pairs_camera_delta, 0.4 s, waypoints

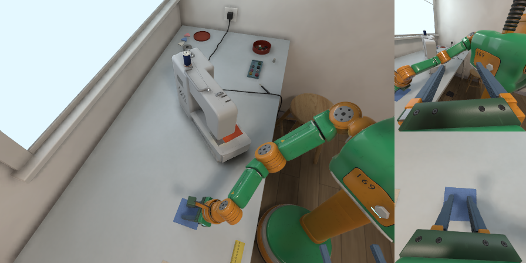R -35 285 766, -54 29 79, 35 -77 53, 32. L 301 237 425, 6 -76 65, 97 -12 -22, 80. Camera 810, -5 -58 -81

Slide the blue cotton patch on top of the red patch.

R: position x=+0 y=+5 z=+9 rotation rx=-0.1 ry=+0.0 rz=+0.0 | L: position x=+0 y=+0 z=+0 rotation rx=-0.1 ry=+0.0 rz=+0.0
